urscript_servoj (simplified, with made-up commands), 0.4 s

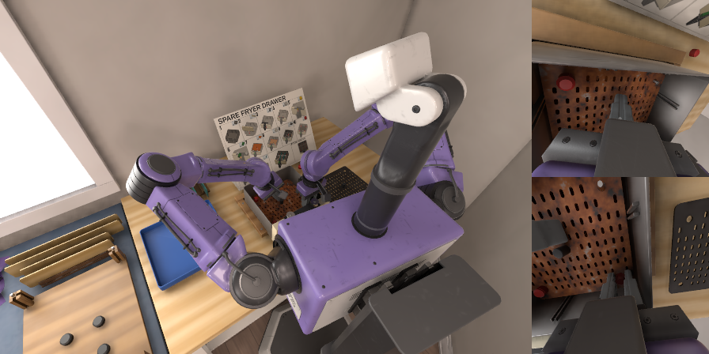R joints 124 27 54 128 -57 -68 96, 345 -69 38, 0 0 -100, 18 -98 0, 17. L joints 121 31 48 119 -63 -37 92, 422 20 37, 8 -42 -90, 16 -89 43, 0. Torso joints 728. Base. Camera -137 299 796, 64 -26 -72, -39 -92 -1
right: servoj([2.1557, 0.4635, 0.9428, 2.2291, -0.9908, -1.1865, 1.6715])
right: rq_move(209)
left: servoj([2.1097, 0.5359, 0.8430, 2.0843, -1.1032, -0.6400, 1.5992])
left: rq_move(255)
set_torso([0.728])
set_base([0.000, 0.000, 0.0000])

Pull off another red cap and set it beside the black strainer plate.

right: servoj([2.2884, 0.5229, 1.0308, 2.2255, -0.7546, -1.3283, 1.6244])
right: rq_move(255)
left: servoj([2.0978, 0.5258, 0.8377, 2.0741, -1.1071, -0.6390, 1.5990])
set_torso([0.726])
set_base([0.000, 0.000, -0.0003])
